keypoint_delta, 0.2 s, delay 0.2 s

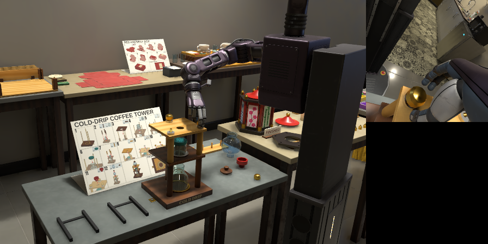R 75 471 1357, 1 100 -1, 25 -1 -97, 43, tips 13 12 104, 20 67 105, 5 67 105, -8 34 55, -17 33 50. Base. Camera 777, 1 33 94, 100 -3 0

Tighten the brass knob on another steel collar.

R507504510499500505501500497i500501500m500500500r500500500l500500500 B500500500
